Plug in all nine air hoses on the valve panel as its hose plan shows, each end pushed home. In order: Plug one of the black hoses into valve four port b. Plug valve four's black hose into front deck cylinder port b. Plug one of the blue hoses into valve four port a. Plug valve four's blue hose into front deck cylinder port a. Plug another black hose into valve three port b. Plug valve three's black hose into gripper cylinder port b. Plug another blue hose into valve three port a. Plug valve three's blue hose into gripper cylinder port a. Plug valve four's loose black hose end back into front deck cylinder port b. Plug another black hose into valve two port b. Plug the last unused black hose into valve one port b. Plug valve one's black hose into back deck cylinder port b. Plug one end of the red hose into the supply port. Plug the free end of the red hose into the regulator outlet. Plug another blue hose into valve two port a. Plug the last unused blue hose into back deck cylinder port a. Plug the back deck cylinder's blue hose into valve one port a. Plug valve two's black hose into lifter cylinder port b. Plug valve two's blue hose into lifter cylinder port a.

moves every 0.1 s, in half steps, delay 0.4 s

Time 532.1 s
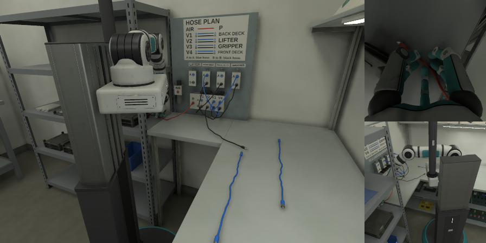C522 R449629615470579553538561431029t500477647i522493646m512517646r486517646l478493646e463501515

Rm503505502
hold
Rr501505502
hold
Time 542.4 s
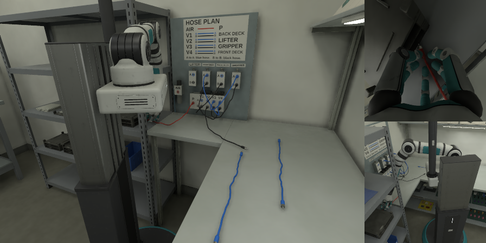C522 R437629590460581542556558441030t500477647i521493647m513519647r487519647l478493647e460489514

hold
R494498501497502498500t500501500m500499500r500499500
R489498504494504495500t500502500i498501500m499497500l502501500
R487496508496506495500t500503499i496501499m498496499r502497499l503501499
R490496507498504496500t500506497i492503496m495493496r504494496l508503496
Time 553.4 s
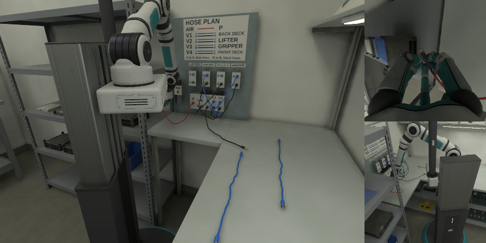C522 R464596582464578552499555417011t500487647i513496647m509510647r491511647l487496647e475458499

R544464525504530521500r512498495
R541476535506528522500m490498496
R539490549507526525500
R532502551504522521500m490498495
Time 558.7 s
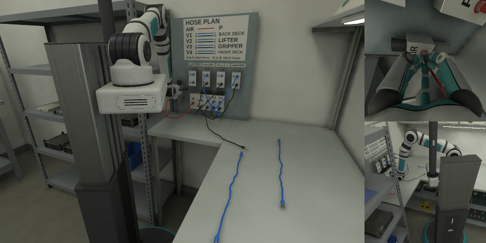C522 R487584604516527595431572491009t500487646i513496647m507510646r492511647l488496647e471472508

R512490521r513491492
R510490523m488498496
R510492517
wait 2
Rm488499496r514490492
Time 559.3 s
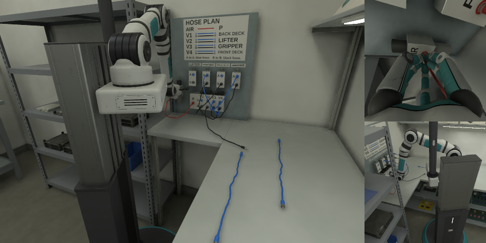C522 R488584605516527595431572491009t500487646i513496647m507510646r492511646l488496647e471473508

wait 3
R506492512
R504494505
R502496501m488499496
R500496497
R498496493
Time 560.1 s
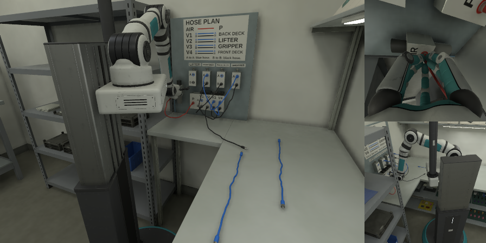C522 R488584605516528595431572491009t500487646i513496647m507510646r492511647l488496647e471473508

R498496493
Rm488500496
Rr513491491
hold
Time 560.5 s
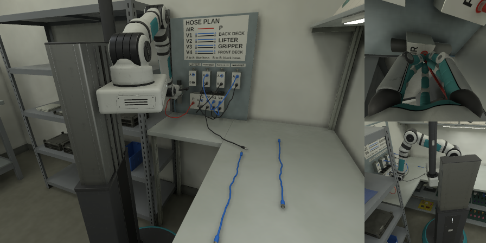C522 R487584604517527595431572492009t500487646i513496647m507510647r493510647l488496647e471472508

hold
Rr513491490
R500496497t500497500i502499500m491504496r511494491l497499500
R501494498t500493500i506498500m493507496r508498491l494498500
R504494498t500490500i509497500m496512496r505502492l491497500
R504494498t500489500i511497500m499515496r502505493l489496500
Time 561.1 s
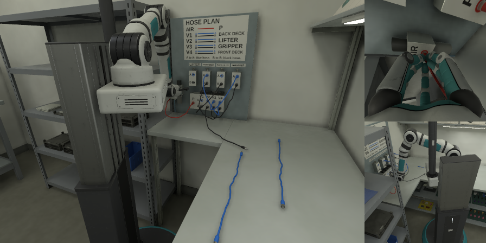C522 R487584604517526595431572492009t500487646i513496647m508510647r493510647l488496647e470472508

R504494495t500489500i512496500m502517497r499508494l488496500
R502494494t500492500m503516498r498508496
R502494494m504512500r497507499
R504494495m506504502r495507502
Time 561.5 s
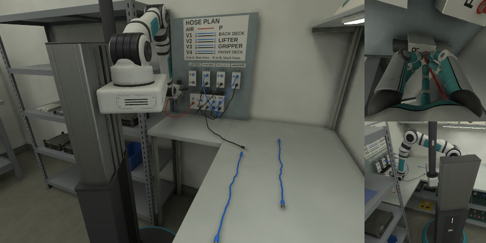C522 R488583605517526595431572493024t500478646i520493647m510517644r491516644l480493646e471472507

R504494498m506496504r494503506
R504494498m504493504r494501506
R502494497
hold
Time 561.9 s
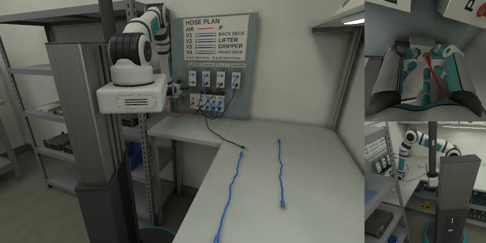C522 R489582604517526595431572492045t500470646i529491647m514532643r488524640l472491647e471471507

Rm500498500
hold
hold
R503486480497500500500
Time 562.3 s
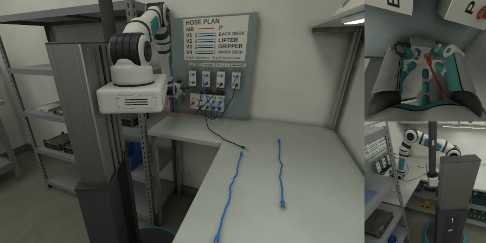C522 R489582604517526595431572492045t500470646i529491647m518525647r482525646l471490647e472470507

R507474460496502502500
R513468440491506506500
R519472424486508509500
R526482412481510516500
R533492405479512522500
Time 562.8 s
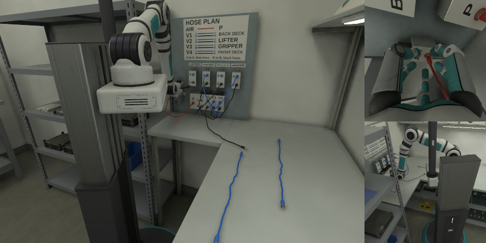C522 R490579600517528594430571492045t500470646i529491647m518525647r482525646l471490647e472466504

R536496407478514523500
R537500410478516523500
R537504410478520523500
R536506412478520523500
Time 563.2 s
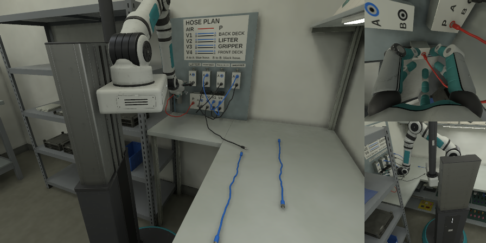C522 R496575581520542588422562488045t500470646i529491647m518525647r482525646l471490647e475452494

R536506412479522522500
R536504412480522520500
R534504413482524521500
R535506416483526520500
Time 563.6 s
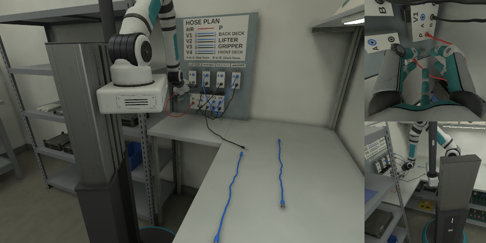C522 R505577561522560577411545491045t500470646i529490647m518525647r482525646l471490647e479442484

R534506418481526518500
R534506418481526518500
R535506416482528517500
R534504418484528515500
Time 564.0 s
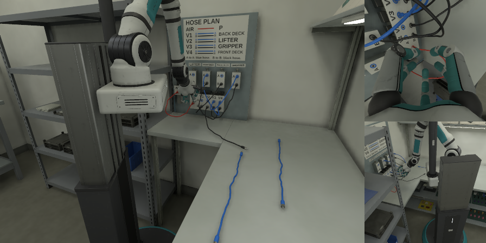C522 R513579542525574563405530502045t500470646i529491647m518525647r482525646l471490647e482436474

R532504419484528515500
R533504422485530514500
R533506422485530514500
R533504422485530514500
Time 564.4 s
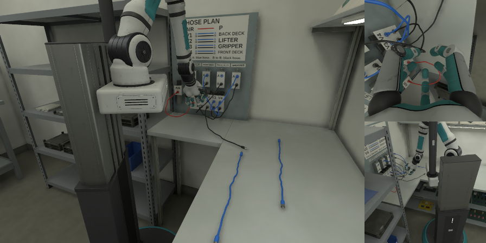C522 R520580526525583549403519517045t500470646i529491647m518525647r482525646l471490647e484433468

R533504422485530514500
R532504424486530512500
R533504425486532512500
R535502426484532511500
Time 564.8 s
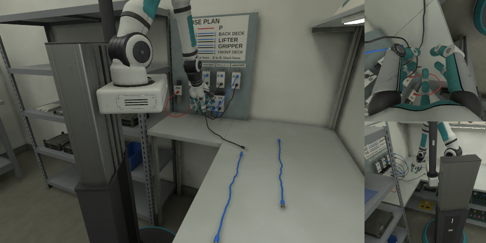C522 R529582506524592531409511539045t500470646i529491647m518525647r482525646l471490647e488430459

R538502426484532511500
R538504426486532509500
R536504427486532509500
R536506427484532508500
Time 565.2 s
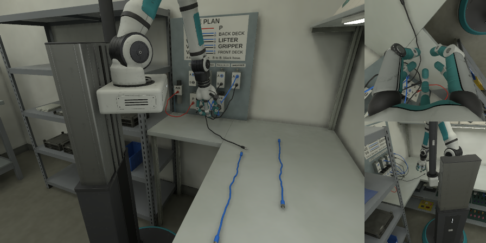C522 R535584491522596517418508557045t500470646i529490647m518525647r482525646l471490647e490430456

R538506429484532508500
R540508430484532508500
R540510430485532506500
R540510430485532506500
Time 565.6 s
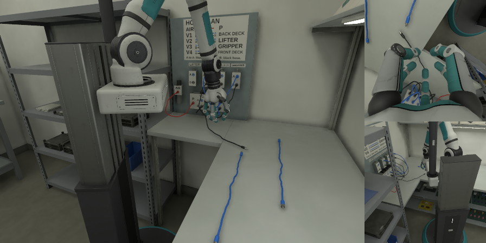C522 R543586475516599502434510574045t500470646i529490647m518525647r482525646l471490647e496431452

R542510429484530505500
R544512431484530505500
R544512431482532504500
R545514429482532504500
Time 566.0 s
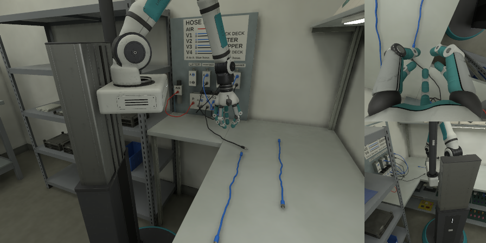C522 R553589457508599486456516588045t500470646i529491647m518525647r482525646l471490647e506436448

R548514429482530501500
R548514429482530501500
R548514429482530501500
R548514429480530500500t500501500i498501500m499498500r501499500l501501500
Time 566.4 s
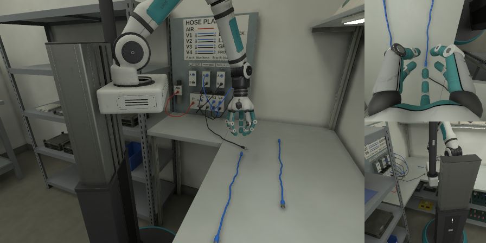C522 R564592441499596473477526594045t500470646i529491647m518525647r482525646l471490647e516443444

R548514429480530497500t500501500m499499500r500499500
R546514427480530497500t500504499i494502498m496495498r503496498l506502498
R548516426480530497500t500501500i498500500m499499500r500499500l501500500
R545514429481528496500i499500500m499499500l501500500
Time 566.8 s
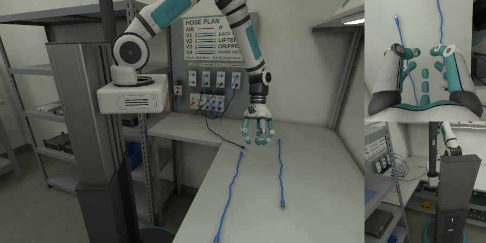C522 R575595425489591461499539592045t500470646i529491647m518525647r482525646l471491647e526453440

R537512440482524494500t500503499i495502498m497496498r502497499l504501499
R530508453485518496500t500500501i501500500m500500501r500500501l500500501
R519506467490512497500t500501500i499501500m499499500r501499500l501500500
R511504478492508497500t500503499i496501498m497496498r503496498l505502498
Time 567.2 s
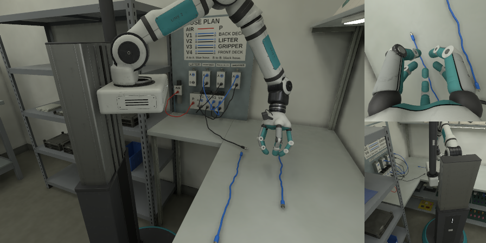C522 R586598409481585451521552583040t500472646i526491646m516522646r483523646l474492646e535465434

R505500486t500500501i502499501m501501500r501500500l499500500
R502498494t500499501r500501501
Rt500498501
Rr499501501l498499501
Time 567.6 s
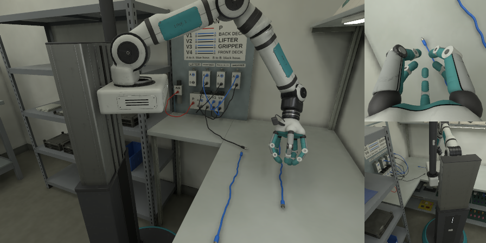C522 R591600402477581446531559575036t500474646i524492646m515520646r484521646l476492646e538472432

hold
hold
hold
hold
R496498499
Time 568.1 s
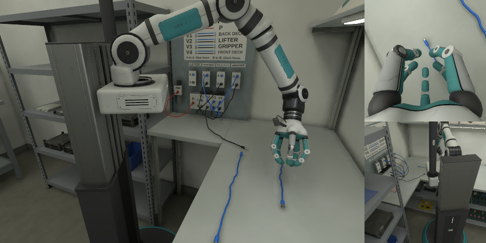C522 R592600401477581446531559575038t500473647i526491647m516522646r484522647l474492647e538473431

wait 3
R494512488t500502500i498501500m499498500r501498500l502501500
R488528476501500498500t500504498i495502498m498497498r503496498l505502498
R483542465504500498500t500502500i499501500m500499500r501499500l501500500
R479552457506500499500t500501500i499500500m500499500r501499500l501500500
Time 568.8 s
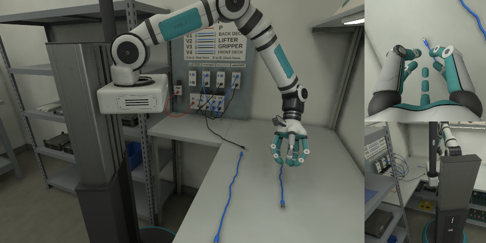C522 R591600401477581446531559575038t500473647i526491647m516522646r484522647l474492647e538473431

R477560450507500498500t500503499i495501498m497496499r503496498l504501498
R477564450506500495500t500500501i500500501m499500500r500500501l500500501
R481554461t500499501i501500501m500500501r499501501l499500501
R485544474504500498500t500498501
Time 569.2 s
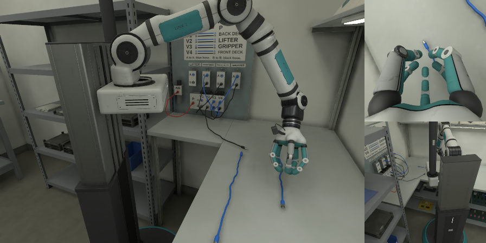C522 R588609394477582448531557576034t500475646i524493646m515520646r486520646l477492646e540477427

R492532484m501501501r499501500
R494524491
R495516496
R498508499t500502500i498501500m499499500r501499500l502501500
